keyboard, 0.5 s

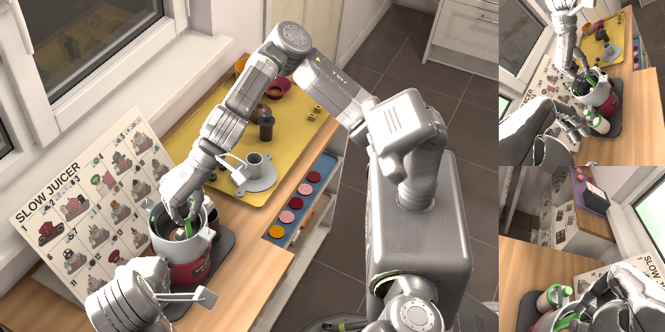R -128 894 670, 0 100 -1, -86 0 -50, 1, tips 15 35 124, 16 56 126, 6 45 63, -10 42 56, -22 42 51. L -145 804 428, 0 100 1, 7 1 -100, 32, tips 15 -23 124, 24 -70 125, 6 -70 125, -10 -40 66, -22 -39 59. Base. Camera 1957, 0 74 68, 100 0 0

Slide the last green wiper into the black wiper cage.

R> f6 k1 e3 j1 x1
